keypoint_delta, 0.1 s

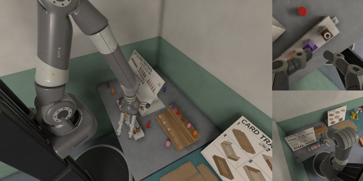R -48 717 466, -1 100 -6, -29 -6 -96, 23, tips 0 -24 175, 30 121 161, 0 23 178, -30 125 157. Base. Camera 831, -2 72 70, 100 3 0

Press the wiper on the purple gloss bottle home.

R499509500501501503499500494t500498501i500504496m500500500r500500500 B500500500
